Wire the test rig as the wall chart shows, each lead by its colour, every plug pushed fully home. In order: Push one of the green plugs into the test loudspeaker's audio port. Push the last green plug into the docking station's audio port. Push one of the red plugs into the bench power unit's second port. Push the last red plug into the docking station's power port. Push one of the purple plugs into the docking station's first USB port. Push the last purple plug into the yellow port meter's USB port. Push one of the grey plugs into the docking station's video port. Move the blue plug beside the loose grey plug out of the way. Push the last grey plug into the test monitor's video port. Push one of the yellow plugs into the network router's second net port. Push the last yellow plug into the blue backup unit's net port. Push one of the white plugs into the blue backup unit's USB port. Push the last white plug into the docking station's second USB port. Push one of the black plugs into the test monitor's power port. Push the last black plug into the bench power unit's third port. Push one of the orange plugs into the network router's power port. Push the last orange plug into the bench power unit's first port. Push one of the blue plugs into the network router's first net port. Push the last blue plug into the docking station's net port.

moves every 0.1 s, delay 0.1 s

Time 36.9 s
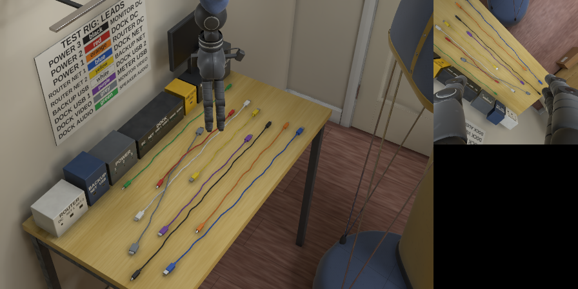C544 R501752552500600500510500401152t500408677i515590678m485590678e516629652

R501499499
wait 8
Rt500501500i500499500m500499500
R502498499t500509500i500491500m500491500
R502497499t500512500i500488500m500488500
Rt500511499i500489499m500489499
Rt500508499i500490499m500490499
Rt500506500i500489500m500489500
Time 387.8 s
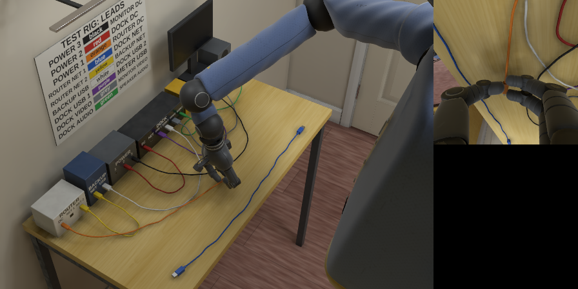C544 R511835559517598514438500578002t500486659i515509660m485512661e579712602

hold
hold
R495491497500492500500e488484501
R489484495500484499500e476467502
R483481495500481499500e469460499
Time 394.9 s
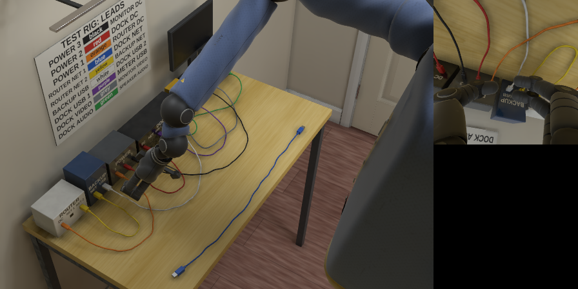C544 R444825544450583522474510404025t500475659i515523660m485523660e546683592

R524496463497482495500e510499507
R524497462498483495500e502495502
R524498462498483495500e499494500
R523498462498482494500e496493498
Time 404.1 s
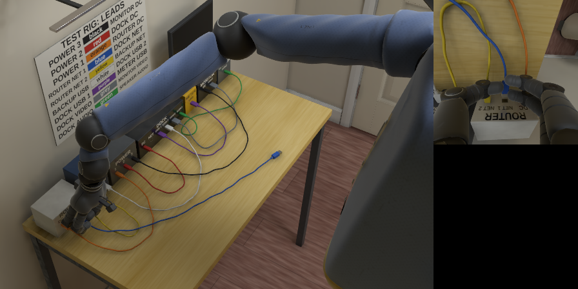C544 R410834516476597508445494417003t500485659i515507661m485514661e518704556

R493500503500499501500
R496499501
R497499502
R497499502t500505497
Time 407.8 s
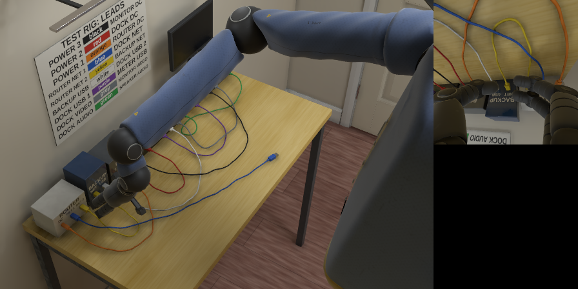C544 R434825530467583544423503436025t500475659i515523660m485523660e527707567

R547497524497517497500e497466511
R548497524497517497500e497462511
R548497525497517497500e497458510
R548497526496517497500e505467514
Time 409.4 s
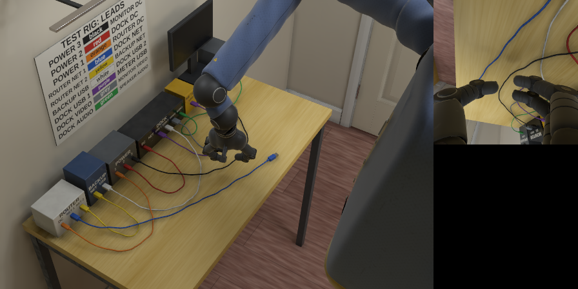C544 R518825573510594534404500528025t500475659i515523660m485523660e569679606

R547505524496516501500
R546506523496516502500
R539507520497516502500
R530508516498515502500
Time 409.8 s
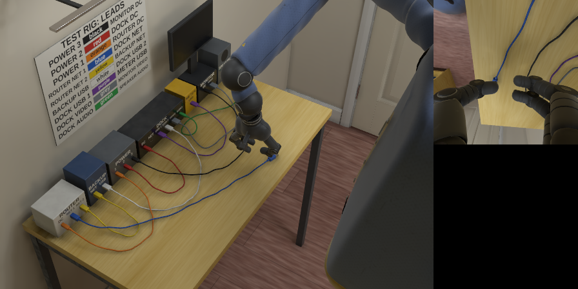C544 R539827584515596525414500551025t500475659i515523660m485523660e594680615

R520507511498512502500
R512506506498509502500
R506502502499505501500
hold
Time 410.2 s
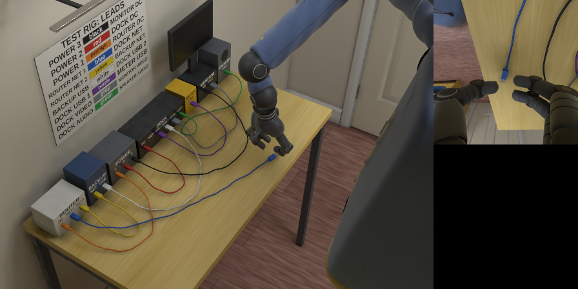C544 R549831590516597519425500566025t500475659i515523660m485523660e608682618

hold
hold
R499514497501506500500
R497527496501511500500
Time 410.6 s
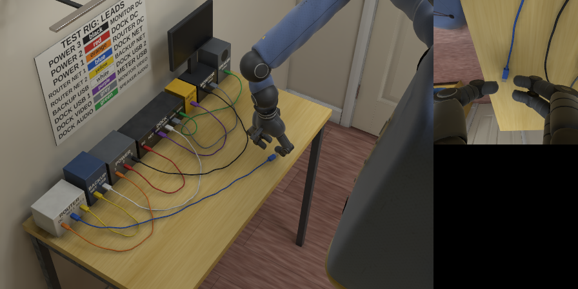C544 R550832590517597519427500568025t500475659i515523660m485523660e609682618

R498524496500508500500
R498514498e502517497
R500507498e507515498
R502503498e507511499
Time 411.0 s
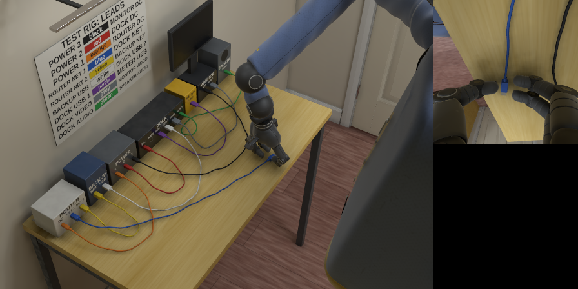C544 R549842589519597517434500575025t500475659i515523660m485523660e606690616

Re505505500
R500499499500500500500
hold
Rt500506500i500496500m500496500
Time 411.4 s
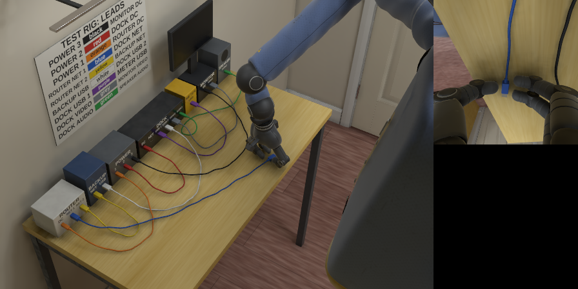C544 R549843589519597517434500575025t500475659i515523660m485523660e608692616

Rt500507500i500495500m500495500
Ri500495500m500495500
Rt500503500i500495500m500495500
Rt500502500i500495500m500495500
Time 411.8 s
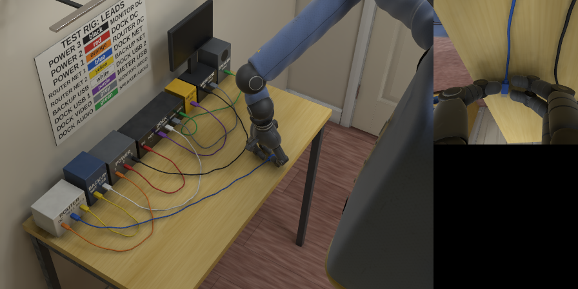C544 R549843589519597517434500575014t500482659i515518660m485518660e607692616

Rt500503500i500495500m500495500
Rt500503500i500495500m500495500
Rt500504500i500495500m500495500
Rt500499500i500495500m500500499
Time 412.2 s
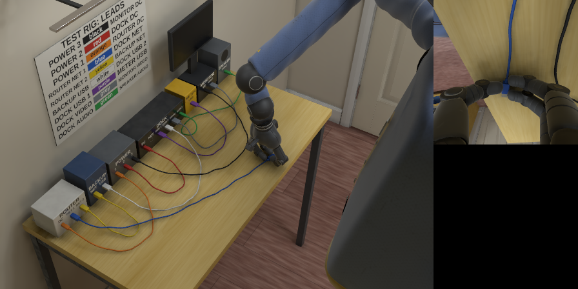C544 R549842589519597517433500575007t500484659i515512660m485514661e607692616

Ri500495500
Ri500494499
Ri500494499
Rt500502499i500499499
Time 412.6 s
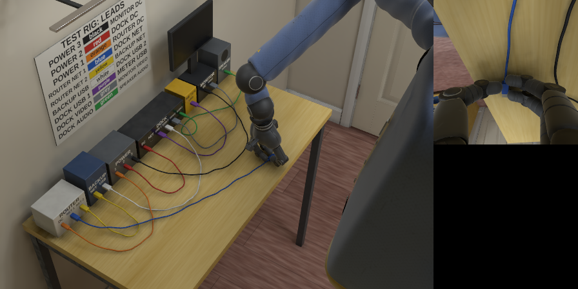C544 R549842589519597517434500575006t500482659i515508661m485514660e608692616

Rt500505498i500498498m500498499
hold
R501496499i500497498m500497499
R501492499t500504498
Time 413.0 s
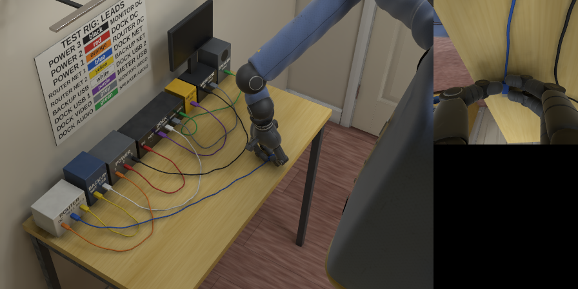C544 R549842589519597517433500575004t500484659i515508660m485514660e608692616

R500489498t500505498i500496498m500496499
R500486498i500495497m500496498
R501485498t500506497m500495498
R500486499i500494497
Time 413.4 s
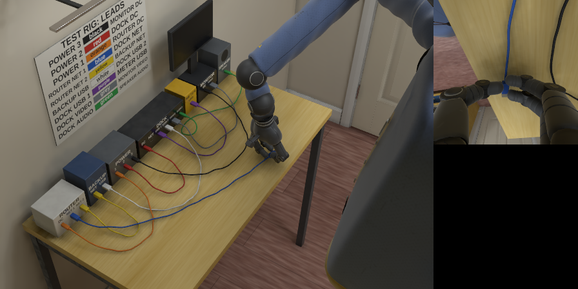C544 R549838589518597517433500575004t500485659i515508661m485514660e609690616

R500491499t500507496m500494497
Ri500493496
hold
hold
R493491498500492500500
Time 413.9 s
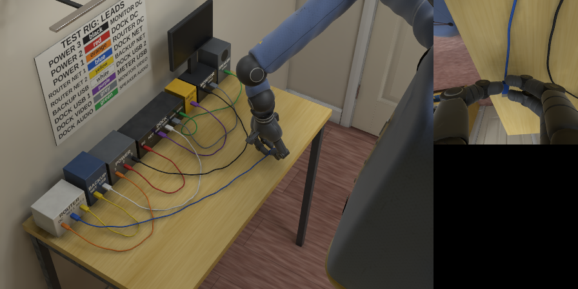C544 R549835589519597517434500575004t500485659i515508661m485514660e610689617

R485483498501485500500
R479481497501482500500
R474483497501481500500e484489499
R471485497501482500500
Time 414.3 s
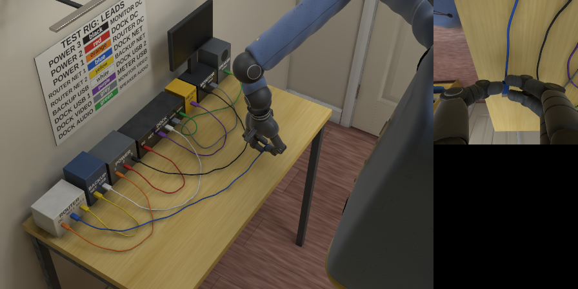C544 R543830589515597520421499561004t500485659i515508661m485514660e607686617

R470488497500482500500
R469490497500482501500
R469492497501482501500
R469494497501482501500e484495497
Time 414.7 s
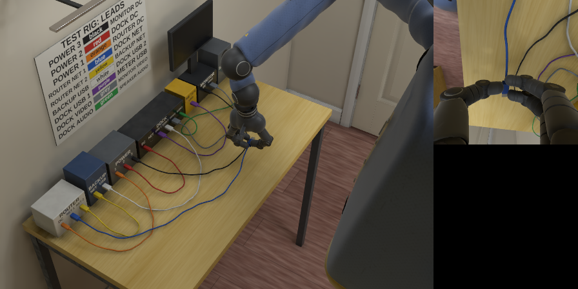C544 R530825588508597524407499537004t500485659i515508661m485514660e599683616

R469495497500482501500e485494497
R468495497500482501500
R468496497500481501500
R469497498500481501500
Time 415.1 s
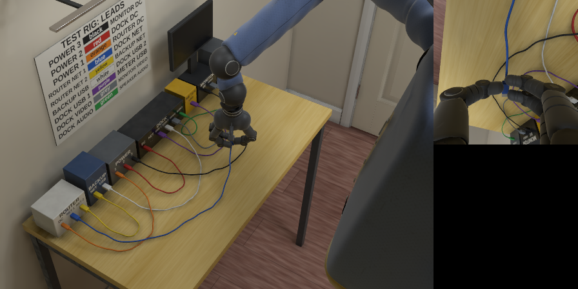C544 R515824588501597526400498509004t500485659i515508661m485514660e591680614

R469498498500482501500
R469499498501482501500e487499496
R468500498500482502500e488498496
R468500499500482502500e489499496
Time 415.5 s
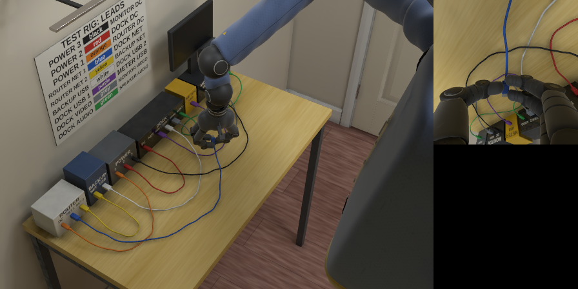C544 R501824588493597525402498481004t500485659i515508661m485514660e584680612

R469501500500482501500e489500496
R469502502500482501500e490501496
R469503502500481501500e490501496
R470505503500481501500e488501495
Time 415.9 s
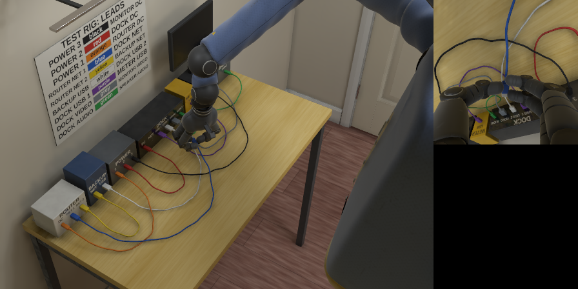C544 R486825589486597522411497455004t500485659i515508661m485514660e578679610

R470506504500482501500
R471508506500482502500
R474510508500482502500
R478509508499482501500
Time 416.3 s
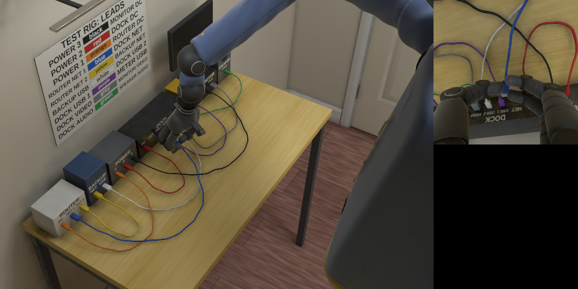C544 R472828591480597517427497431004t500485658i515508661m485514660e572680607

R483507507499483501500e490503495
R489505506500489501500
R494503503
R498501501
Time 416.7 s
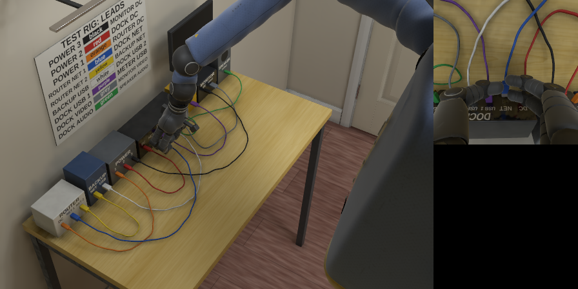C544 R464833595476597511445496416004t500485658i515508661m485514660e568680605

hold
hold
hold
Rm500494497
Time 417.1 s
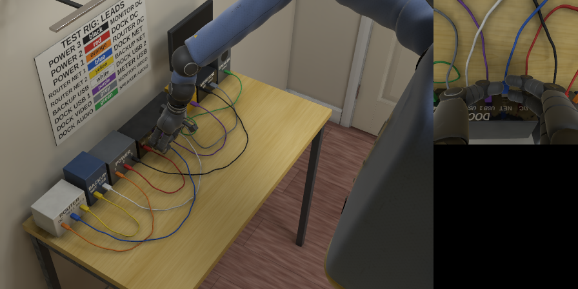C544 R463833595476596511446495416004t500485658i515508661m485514660e568681605

hold
hold
R496498500500500502500
R490498502499500504500
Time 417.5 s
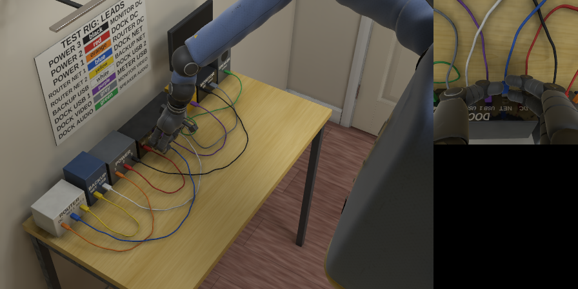C544 R463833595476596511446495416004t500485658i515508661m485514661e568681605

R490498503
R493499503500499501500
R495500502
R496500501
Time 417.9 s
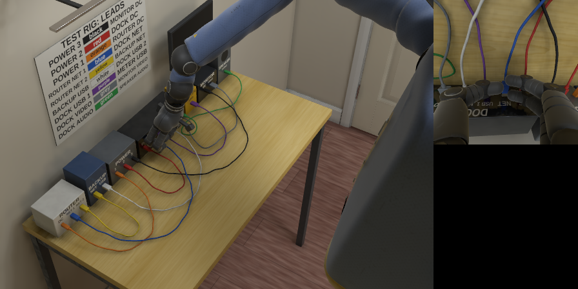C544 R459834597472596509446493416004t500485658i515508661m485514661e568682605

R497499501
R497499502
R497498501
R497498501
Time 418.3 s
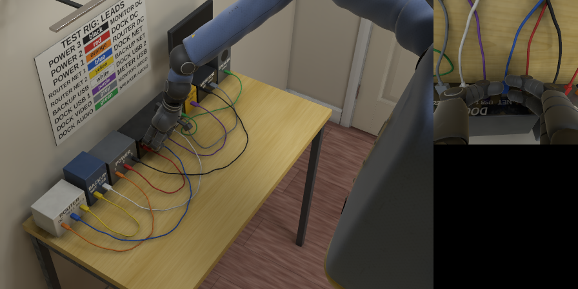C544 R458834598472596509446493416004t500485658i515508661m485514661e567683604

R497498501
hold
R499499499
hold
